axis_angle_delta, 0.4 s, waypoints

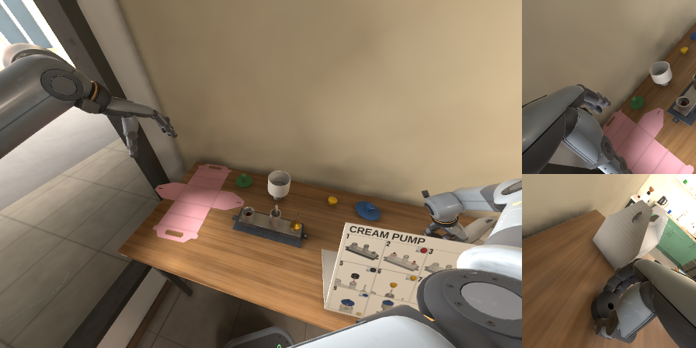R 291 -779 841, 1 -1 -100, -51 -86 1, 43, tips 17 18 123, 26 76 124, 6 79 125, -13 40 64. L 603 177 1235, 0 0 -100, -71 70 -1, 96, tips 17 13 122, 29 -106 123, 6 -107 125, -18 -107 121. Base. Camera 131 -19 1504, 71 -17 -69, -23 -97 0

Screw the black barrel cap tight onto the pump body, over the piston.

right position: 1.0 3.3 3.8; rotation: 0.00 0.00 1.00 8.0; gripper: 2.8; thumb: 0.1 1.7 -0.3; index: -0.1 -0.9 -0.1; middle: 0.0 -1.1 -0.3; ring: 0.0 0.0 -0.4
left position: 0.0 0.0 0.0
base: 0.0 0.0 0.0
